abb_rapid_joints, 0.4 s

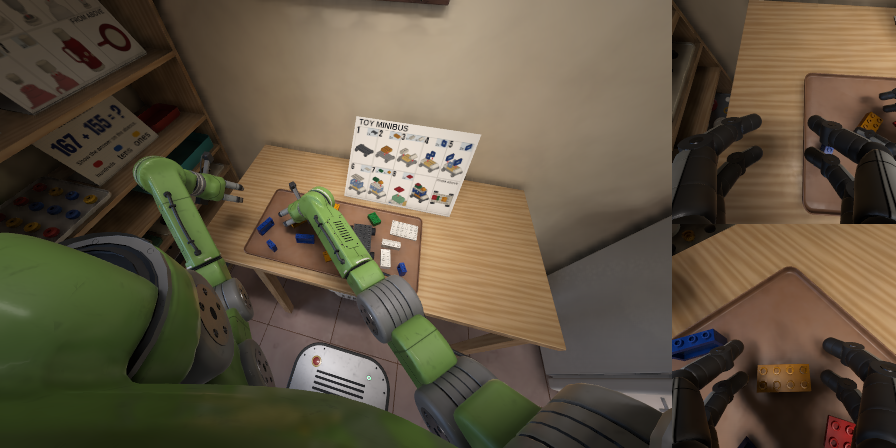R joints -44 16 52 26 24 -64 97, 550 294 56, 38 50 -78, 79 -61 -1, 77, tips 18 -47 147, 18 46 146, -18 46 146, -18 -46 147. L joints 46 -16 68 73 65 -121 97, 489 477 171, 57 3 -82, 4 -100 0, 45, tips 18 31 147, 18 -30 147, -18 -30 147, -18 30 147. Torso joints 679. Base. Head 15 56. Camera 103 21 715, 54 15 -83, 26 -96 0
T_ROB_R: MoveAbsJ [-44.4,15.8,51.7,25.6,23.8,-63.7,97.5], vmax, fine, tool0;
T_ROB_R: g_MoveTo 76.8;
T_ROB_R: Set_thumb [18.4,-46.8,146.6];
T_ROB_R: Set_index [18.4,46.0,146.2];
T_ROB_R: Set_middle [-18.4,46.0,146.2];
T_ROB_R: Set_ring [-18.4,-46.5,146.6];
T_ROB_L: MoveAbsJ [45.9,-16.1,68.5,73.3,64.9,-120.8,96.9], vmax, fine, tool0;
T_ROB_L: g_MoveTo 44.5;
T_ROB_L: Set_thumb [18.4,30.5,146.9];
T_ROB_L: Set_index [18.4,-30.0,146.9];
T_ROB_L: Set_middle [-18.4,-30.0,146.9];
T_ROB_L: Set_ring [-18.4,30.0,146.8];
Set_torso [679.4];
Set_base [0.0,0.0,0.0];
Set_head [15.2,55.6];

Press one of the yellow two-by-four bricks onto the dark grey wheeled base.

T_ROB_R: MoveAbsJ [-44.5,16.5,48.8,25.1,22.8,-60.4,96.2], vmax, fine, tool0;
T_ROB_R: g_MoveTo 64.9;
T_ROB_R: Set_thumb [18.4,-40.8,146.6];
T_ROB_R: Set_index [18.4,40.0,146.2];
T_ROB_R: Set_middle [-18.4,40.0,146.2];
T_ROB_R: Set_ring [-18.4,-41.5,146.6];
T_ROB_L: g_MoveTo 44.7;
T_ROB_L: Set_thumb [18.4,30.3,147.4];
T_ROB_L: Set_index [18.4,-30.3,146.9];
T_ROB_L: Set_middle [-18.4,-30.3,146.9];
T_ROB_L: Set_ring [-18.4,30.3,146.9];
Set_base [0.1,-0.1,0.0];
Set_head [15.3,55.6];
